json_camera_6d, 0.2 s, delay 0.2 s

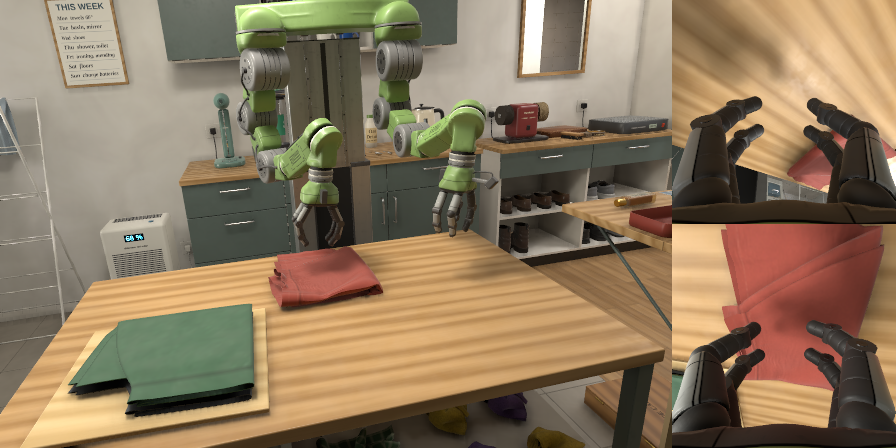R -48 36 1144, -6 96 27, 97 -1 26, 50, tips 18 -33 147, 18 33 147, -18 33 147, -18 -32 147. L 283 7 1092, -6 96 29, -66 18 -73, 49, tips 18 33 147, 18 -32 146, -18 -32 146, -18 33 146. Base. Camera 488, -7 -95 -31
{"right": {"position": [-0.048, 0.036, 1.144], "rotation": [-0.254, -0.281, 0.926, 0.965, -0.010, 0.261], "gripper": 0.050, "thumb": [0.018, -0.033, 0.147], "index": [0.018, 0.033, 0.147], "middle": [-0.018, 0.033, 0.147], "ring": [-0.018, -0.032, 0.147]}, "left": {"position": [0.283, 0.007, 1.092], "rotation": [0.748, 0.230, -0.623, -0.661, 0.179, -0.728], "gripper": 0.049, "thumb": [0.018, 0.033, 0.147], "index": [0.018, -0.032, 0.146], "middle": [-0.018, -0.032, 0.146], "ring": [-0.018, 0.033, 0.146]}, "base": [0.000, 0.000, 0.000]}

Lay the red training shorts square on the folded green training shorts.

{"right": {"position": [-0.014, 0.031, 1.184], "rotation": [-0.253, -0.289, 0.923, 0.962, 0.025, 0.272], "gripper": 0.050, "thumb": [0.018, -0.033, 0.147], "index": [0.018, 0.033, 0.147], "middle": [-0.018, 0.033, 0.147], "ring": [-0.018, -0.033, 0.147]}, "left": {"position": [0.222, 0.026, 1.081], "rotation": [0.628, 0.263, -0.732, -0.773, 0.108, -0.625], "gripper": 0.050, "thumb": [0.018, 0.033, 0.147], "index": [0.018, -0.033, 0.147], "middle": [-0.018, -0.033, 0.147], "ring": [-0.018, 0.033, 0.146]}, "base": [0.000, 0.000, 0.000]}
